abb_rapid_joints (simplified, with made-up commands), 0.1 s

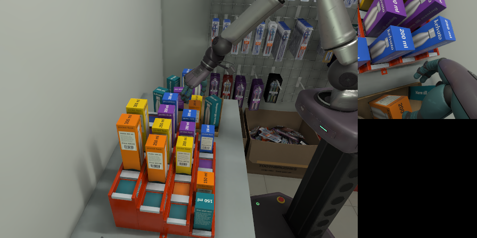R joints 42 34 6 105 51 21 -109, 500 -253 203, -1 -26 -97, 93 36 -11, 65, tips 15 7 124, 24 86 125, 6 87 126, -10 40 66, -21 39 60. Torso joints 799. Base. Camera 731 596 721, -16 -80 -59, -98 18 1
MoveAbsJ [41.6,34.2,6.3,105.1,51.3,21.2,-109.3], v10, fine, tool0;
g_MoveTo 64.8;
Set_thumb [15.5,6.6,124.4];
Set_index [23.8,86.3,125.3];
Set_middle [6.3,86.6,125.5];
Set_ring [-9.7,39.9,65.6];
Set_little [-21.4,39.3,59.6];
Set_torso [798.6];
Set_base [0.0,0.0,0.0];

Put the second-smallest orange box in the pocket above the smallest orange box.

MoveAbsJ [48.9,38.6,9.8,100.2,47.1,32.3,-125.7], v300, fine, tool0;
Set_thumb [15.4,6.7,124.4];
Set_index [23.8,86.5,125.3];
Set_ring [-9.7,39.5,65.0];
Set_little [-21.2,39.4,59.6];
Set_base [0.1,0.0,0.0];
